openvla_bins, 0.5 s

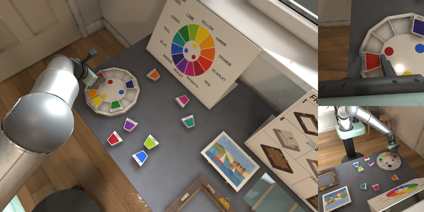R -258 -129 855, 25 -2 97, 72 68 -17, 42. Camera 771, 3 -42 -91

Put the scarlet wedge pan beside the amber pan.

126 129 133 115 141 121 75
